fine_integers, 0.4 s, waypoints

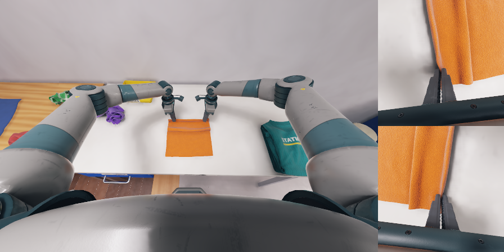R 645 -111 839, -8 11 -99, 100 0 -8, 5. L 645 106 838, -9 -10 -99, -100 2 8, 4. Base. Head 0 57. Camera 129 0 1565, 54 0 -84, 0 -100 0
64490,-11070,83895,-21302,-21211,-230,457,64511,10601,83808,21097,-21463,178,429,0,0,0,5,9996

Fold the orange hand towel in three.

61581,-11096,88223,-21253,-21097,-91,0,61518,10683,88086,20967,-21364,14,0,2,-42,-4,-7,9990
